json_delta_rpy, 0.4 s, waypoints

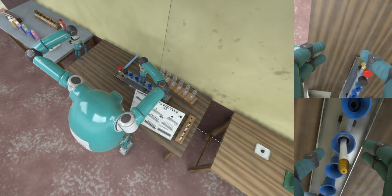R 503 -12 136, 0 -1 -100, -94 -34 0, 60, tips 0 -39 146, 12 38 146, -12 38 146. L 298 470 315, 0 0 -100, 97 24 0, 56, tips 0 37 145, 12 -36 147, -12 -36 147. Base. Camera -142 -476 1219, 41 26 -88, 58 -81 3

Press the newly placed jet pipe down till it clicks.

{"right": {"position": {"x": -0.8, "y": -0.1, "z": -19.6}, "thumb": {"thumb_x": 0.0, "thumb_y": -1.1, "thumb_z": -0.1}, "index": {"index_x": 0.0, "index_y": 0.4, "index_z": 0.0}, "middle": {"middle_x": 0.0, "middle_y": 0.4, "middle_z": 0.0}}, "left": {"position": {"x": 0.0, "y": 0.1, "z": 0.0}, "grip": 0.45, "thumb": {"thumb_x": 0.0, "thumb_y": 0.2, "thumb_z": 0.0}, "index": {"index_x": 0.0, "index_y": -0.1, "index_z": 0.0}, "middle": {"middle_x": 0.0, "middle_y": -0.1, "middle_z": 0.0}}}
